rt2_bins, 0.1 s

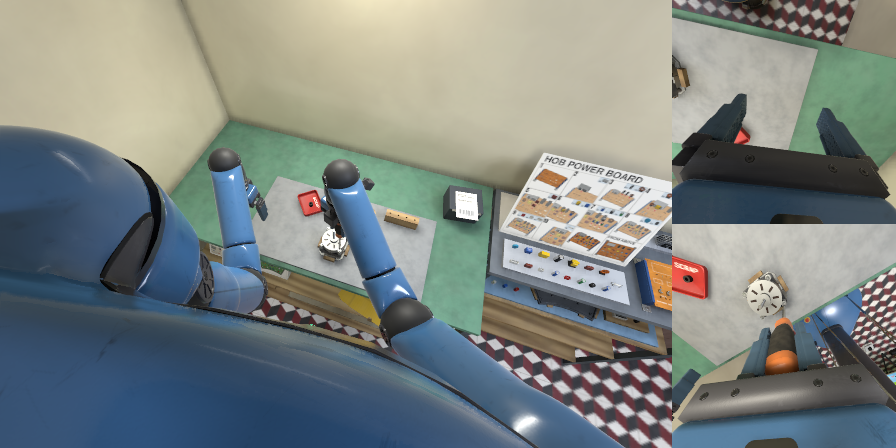R 436 179 229, 0 -1 -100, -28 -96 0, 30. L 401 480 165, 0 0 -100, -10 99 0, 94. Base. Head 25 60. Camera 90 29 912, 45 21 -87, 43 -90 0

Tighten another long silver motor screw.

0 128 128 127 128 128 165 189 128 128 128 128 128 128 0 128 128 128 128 128
